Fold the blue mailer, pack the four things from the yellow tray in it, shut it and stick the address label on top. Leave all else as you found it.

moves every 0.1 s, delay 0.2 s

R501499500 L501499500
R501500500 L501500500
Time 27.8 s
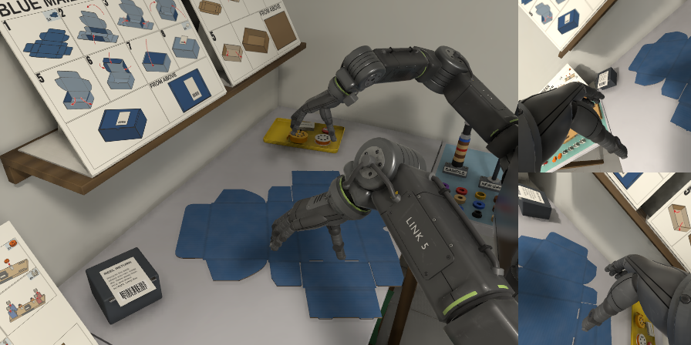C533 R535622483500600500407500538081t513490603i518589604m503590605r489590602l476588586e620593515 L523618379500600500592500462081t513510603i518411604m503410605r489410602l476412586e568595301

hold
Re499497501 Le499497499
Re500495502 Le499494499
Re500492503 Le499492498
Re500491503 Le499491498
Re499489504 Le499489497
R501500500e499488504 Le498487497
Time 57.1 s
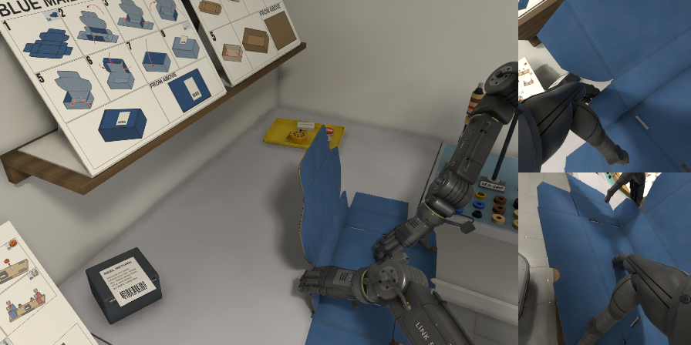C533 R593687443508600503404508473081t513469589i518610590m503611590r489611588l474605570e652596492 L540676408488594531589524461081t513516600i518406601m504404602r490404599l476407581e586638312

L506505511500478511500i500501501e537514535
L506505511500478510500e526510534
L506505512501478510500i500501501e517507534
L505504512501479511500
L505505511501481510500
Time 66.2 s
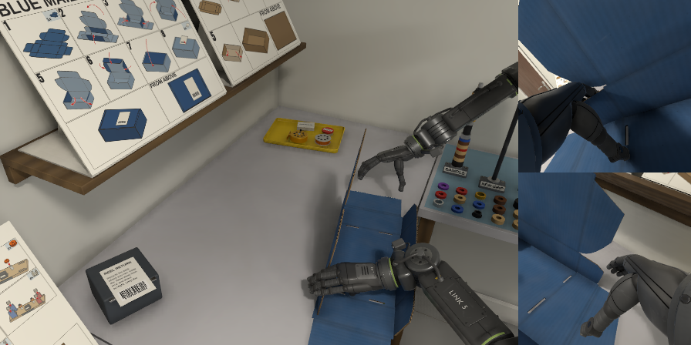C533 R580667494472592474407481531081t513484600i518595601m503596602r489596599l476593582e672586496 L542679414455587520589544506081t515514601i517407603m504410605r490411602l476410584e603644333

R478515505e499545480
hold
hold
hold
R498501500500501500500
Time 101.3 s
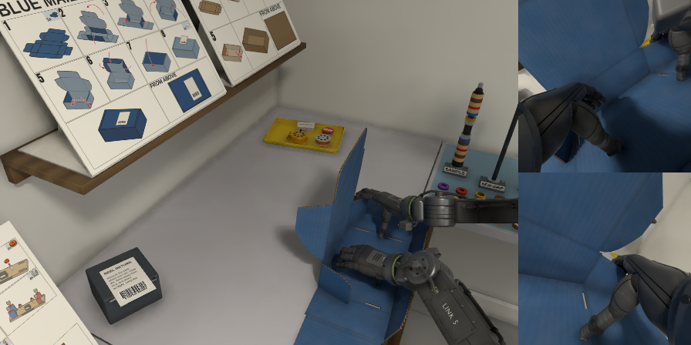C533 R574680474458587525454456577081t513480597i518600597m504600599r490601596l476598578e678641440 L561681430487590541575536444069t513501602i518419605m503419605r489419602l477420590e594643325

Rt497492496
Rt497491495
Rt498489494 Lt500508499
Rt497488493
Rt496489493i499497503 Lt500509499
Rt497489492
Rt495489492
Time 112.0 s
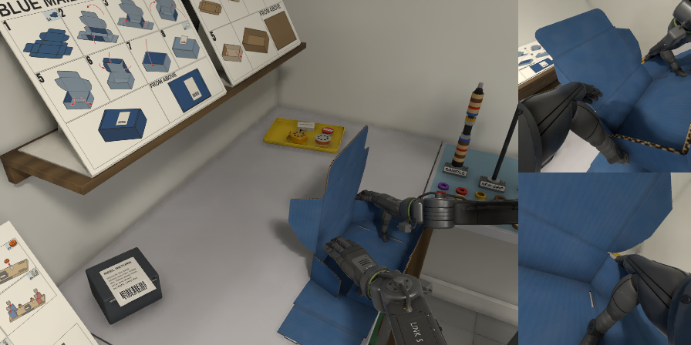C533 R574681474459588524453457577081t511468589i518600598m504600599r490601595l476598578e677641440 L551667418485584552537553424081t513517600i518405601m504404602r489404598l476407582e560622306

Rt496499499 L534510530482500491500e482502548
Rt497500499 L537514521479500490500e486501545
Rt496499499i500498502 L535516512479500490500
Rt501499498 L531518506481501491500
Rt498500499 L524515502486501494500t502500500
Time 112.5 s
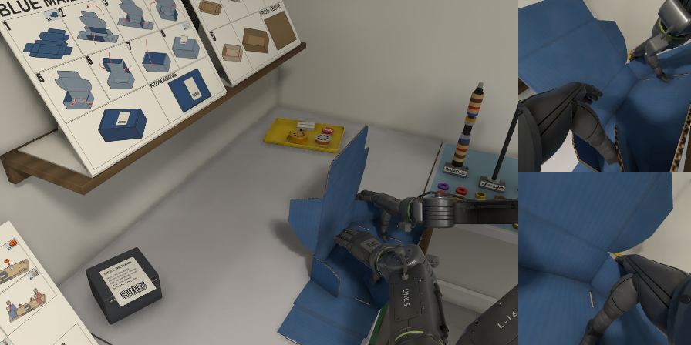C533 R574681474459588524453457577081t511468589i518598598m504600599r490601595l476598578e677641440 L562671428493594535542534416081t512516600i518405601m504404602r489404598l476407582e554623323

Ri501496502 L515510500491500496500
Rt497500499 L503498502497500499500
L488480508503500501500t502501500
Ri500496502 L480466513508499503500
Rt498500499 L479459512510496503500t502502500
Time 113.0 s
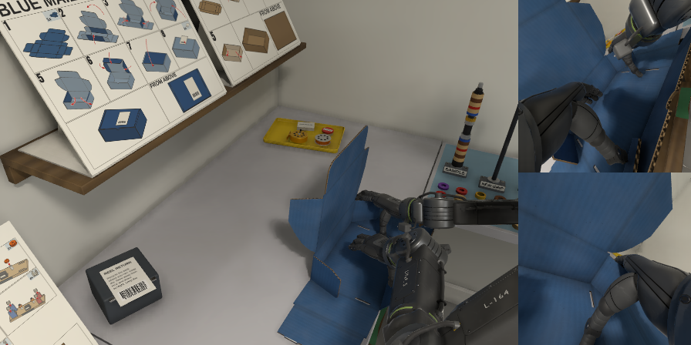C533 R574681474459588524454457577081t511469588i518600598m504600599r490601595l476598578e677641439 L569675428500598520543518411081t512515600i518405601m504404602r489404598l476407582e553624328

L482459510511493502500e494495496
L485460507511491501500t500501500e497497496
Rt497500499 L488465506510491501500t499500500e498498497
Rt499500499 Lt499499500
L496488502
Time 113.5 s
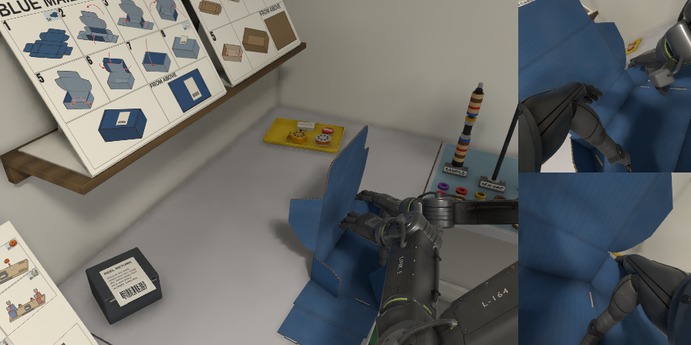C533 R574681474459588524454457577081t511469588i518600598m504600599r490601595l476598578e677641440 L561660433496594532548531418081t514517600i518405601m504404602r489404598l476407582e551621327

Rt499500500
Rt501500500
Rt499499500
Rt501499500
Rt499499501
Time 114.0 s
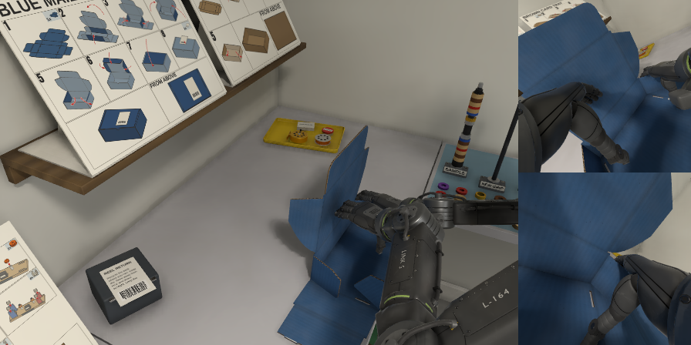C533 R574681474459588524454457577081t511469588i518600598m504600599r490601595l476598578e677641440 L560656434493593536551534421081t513516600i518405601m504404602r489404598l476407582e551621327

Rt499499500 L500500498t500499501i500503501m500501501r500501501l500504503
Rt498500500 L493497481497499499500t500494504i500508504m500507504r500506504l500509506
Rt496500500 L484493458494497498500t500489504i500512504m500512503r500511504l500512507
Rt497500500 L473491440489496496500t500488503i500512503m500512502r500513502l500510505
Ri500497501 L465492432486495495500t500489502i500509501m500511501r500511500l500504502e483458447
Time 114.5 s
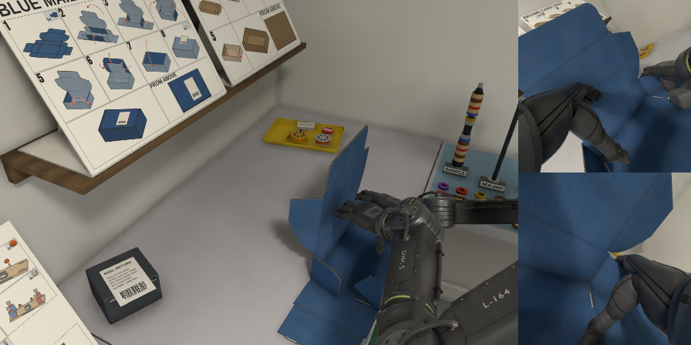C533 R574681474459588524453457577081t512468589i518600598m504600599r490601595l476598578e677641440 L559655431494593535552533421081t513514602i518409603m504408604r489407601l476413586e550619323

L456498437482496493500t499496500i500505500m500506500r500505500l500503501e481452456
Rt495501499 L448504444478496491500i500505500m500505500r500506500l500502501
Rt497500499 L441512455475496490500m500504500
L438518464473496489500t500495500
Ri500498501 L441523474475497490500t500490501i500503500
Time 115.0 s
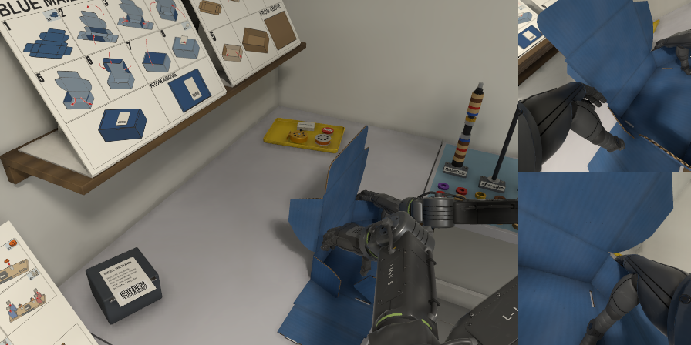C533 R574681474459588524453457577081t511469588i517599598m504600599r490601595l476598578e677641440 L544655407500599514558512419067t512502604i518423605m504422605r489422602l476421590e543603307

Ri500499501 L449527482479498491500t500498500i500501500
L461532489486499494500t500499500i500499500
L472535494492499497500i500499500
Ri501498502 L481538498496500499500
Ri501497502 L486537500
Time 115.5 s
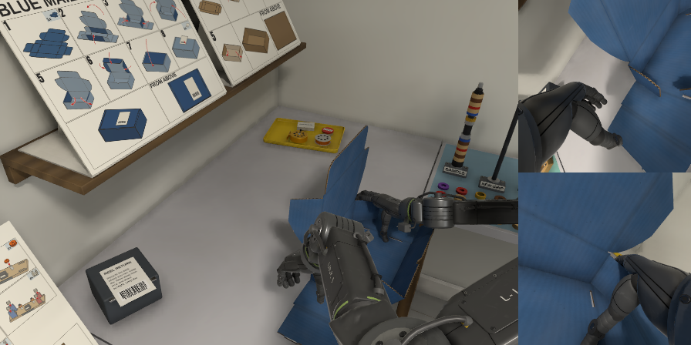C533 R574681474459588524453457577081t511469588i517601597m504600599r490601595l476598578e677641440 L524665397513598486560481422060t512497604i518425605m504424605r489424602l476422591e539600312

Rt498499500 L490535501
L494531501
L497527500
Ri501496503 L500523499
L501516499
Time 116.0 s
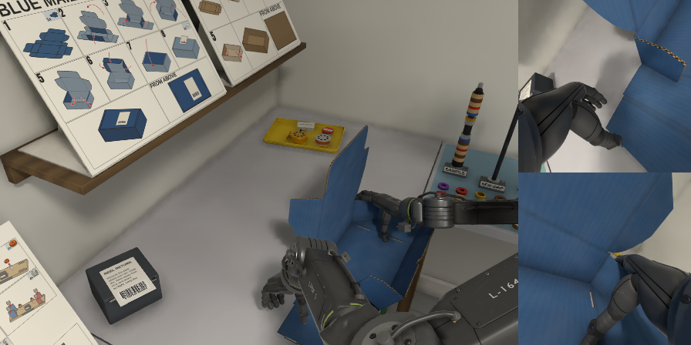C533 R574681474459588524453457577081t511468589i518601597m504600599r490601595l476598578e677641440 L519679397513598484560479422060t512497604i518425605m504424605r489424602l476422591e541605317

hold
Ri501494503
hold
hold
Ri500495502 Li500499500
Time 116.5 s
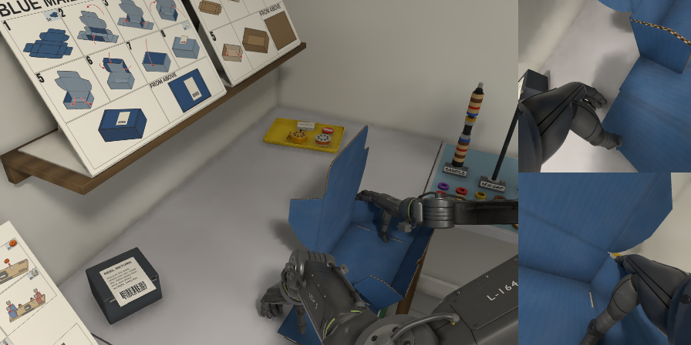C533 R574681474459588524454457577081t511469589i518601598m504600599r490601595l476598578e677641440 L518683396512598484560480422060t512497604i518425605m503424605r489424602l476422591e542607317

Rt498500500 L503502499e498498500
L507502496
R500507500503499501500i500497501 L511502493499499500500
R499507500503498501500 L514502489499497499500
R499506499503496501500 L515502487499496499500
R498506499503495501500i500499501 L515502487499495499500i501502500
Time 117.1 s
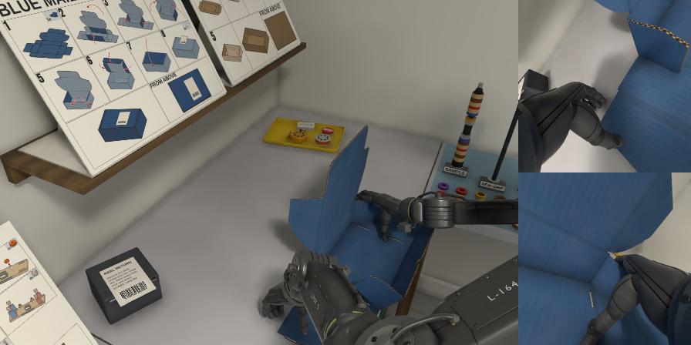C533 R574681474459588524453457577081t511468589i518598598m504600599r490601595l476598578e678641440 L520683395512598485560480423061t512497604i517422605m503424605r489424602l476422591e542606316

R497506498503494502500t497500499 L515502487499494499500i501503500
R497506498503494502500 L516502487499494499500
R497506499503494502500i501498501 L516502487499494499500i500504501
R497506499503494501500 L516502487499494499500m499500500
R498506499502495501500 L512496489499495499500
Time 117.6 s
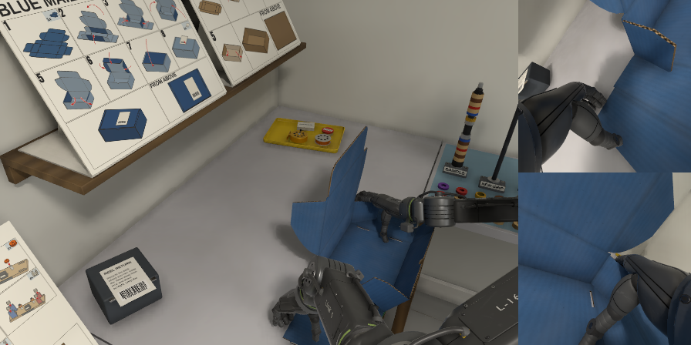C533 R573681473457588521448457574081t512468588i517600597m504600599r490601595l476598578e679640443 L526683391513598486566480427061t512497604i518423605m504424605r489424602l476422591e544606310

Rt497500500 L504485494i500504500
Rt496500501 L496479498499498499500i501505500
L494481500i500501500m501500500
Li500498500
Rt494501500i501497502
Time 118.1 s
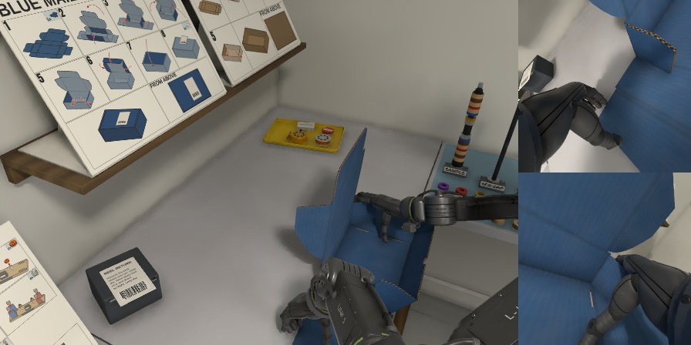C533 R572681473456588519444457571081t513468588i518600597m504600599r490601595l476598578e679640445 L528679388515598486569480431059t512497604i518427605m503424605r489424602l476422591e544604307

Rt493501500
hold
Rt493501500
L505497497503502503500t500495500i500505500m500505500r500505500l500505501
L515492489510506509500
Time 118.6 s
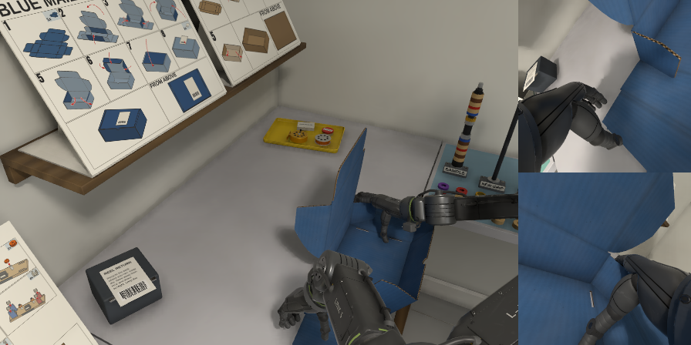C533 R572681472456588518444457571081t512468588i518601597m504600599r490601595l476598578e679640445 L527678387515598486569479431060t512497604i518425605m504424605r489424602l476422591e544604307

Rt493501500 L526487481517510515500i500502500m500501500
L534484475522513518500t501484499i500508500m500504500l500501500
Ri501496503 L537485473525515519500t500496500i500502500m500501500
L538490472526515519500t500503500i500499500
Rt493501501 L539498472526515518500
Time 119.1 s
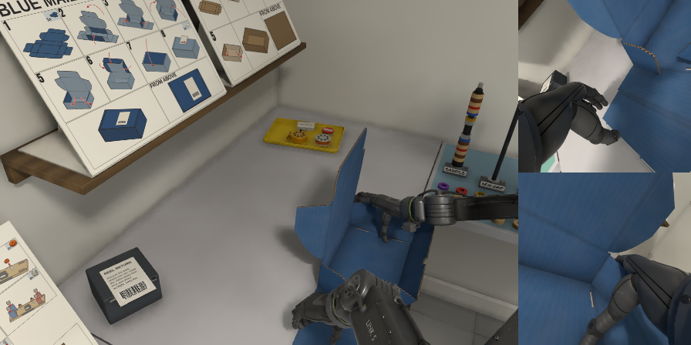C533 R572681472456588519444457571081t512468588i518601597m504600599r490601595l476598578e679640445 L535673381496600505562506422040t513484604i518433605m504430605r489429602l477427592e550600292

L538506472525514516500i500498500
L538513472524514514500
Rt492502500i501495503 L537519471524513513500
L537523471524513513500
Rt494501500i501494503 L531530478519511509500
